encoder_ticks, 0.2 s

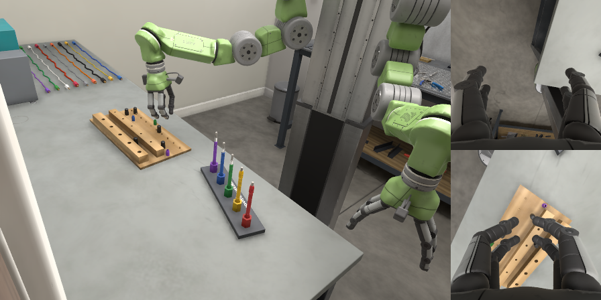R joints 38 -23 80 44 131 139 64, 384 -409 142, -6 14 -99, 90 44 1, 22, tips 19 -19 147, 18 19 147, -18 19 147, -18 -19 146. L joints 26 -16 70 56 123 144 -173, 452 376 178, 0 0 -100, 0 -100 0, 126, tips 18 74 147, 18 -74 147, -18 -74 147, -18 74 147. Torso joints 847. Base. Camera 1054 394 670, -67 -51 -54, -65 76 8
2479,1786,2963,2544,3539,3635,2771,22,19,-19,147,18,19,147,-18,19,147,-18,-19,146,2341,1871,2847,2690,3443,3692,78,126,18,74,147,18,-74,147,-18,-74,147,-18,74,147,847,0,0,2048

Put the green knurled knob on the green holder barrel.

2532,1766,2952,2574,3577,3512,2733,22,19,-19,147,18,19,147,-18,19,146,-18,-19,147,2341,1871,2847,2690,3443,3692,78,126,18,74,147,18,-74,147,-18,-74,147,-18,74,147,847,0,0,2048
